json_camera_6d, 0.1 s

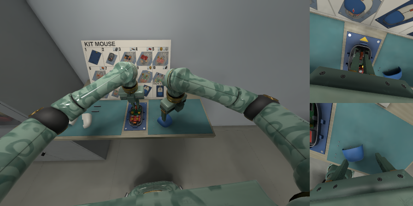R 79 54 510, 0 63 78, 80 -47 38, 82. L -103 13 560, 4 63 77, 100 -4 -2, 12. Base. Head -6 51. Camera 486, 0 -63 -77
{"right": {"position": [0.079, 0.054, 0.510], "rotation": [-0.606, -0.617, 0.502, 0.795, -0.473, 0.379], "gripper": 0.082}, "left": {"position": [-0.103, 0.013, 0.560], "rotation": [-0.023, -0.773, 0.634, 0.999, -0.042, -0.016], "gripper": 0.012}, "base": [0.000, 0.000, 0.000], "head": [-0.106, 0.885]}

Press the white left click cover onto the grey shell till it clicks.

{"right": {"position": [0.079, 0.054, 0.510], "rotation": [-0.606, -0.617, 0.502, 0.795, -0.473, 0.379], "gripper": 0.082}, "left": {"position": [-0.103, 0.011, 0.558], "rotation": [-0.022, -0.773, 0.634, 0.999, -0.041, -0.015], "gripper": 0.012}, "base": [0.000, 0.000, 0.000], "head": [-0.107, 0.884]}
